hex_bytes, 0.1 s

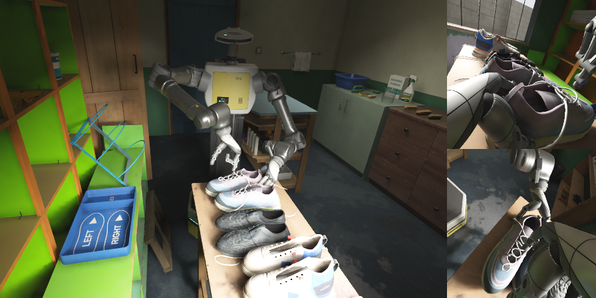R 24 528 956, -34 93 -12, 93 35 11, 58, tips 10 0 134, 16 102 136, 7 47 80, -11 43 71. L 159 632 971, -77 63 -10, -11 2 99, 66, tips 12 -7 134, 28 -89 135, 9 -90 135, -10 -93 131. Base. Camera 869, 2 43 90, 100 -5 0

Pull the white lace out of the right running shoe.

80183580D73E8057FE71680080080080080080080080080080080080080080080080080080081E800800800800800800800800800800800800800800800
